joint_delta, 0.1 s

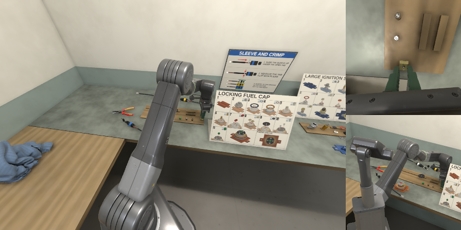R joints 60 57 55 0 68 64, 324 -597 44, 0 0 -100, 83 -56 0, 16. Torso joints 395. Camera -101 -51 643, 61 -43 -67, -58 -82 0

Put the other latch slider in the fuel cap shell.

R500505501500494497500
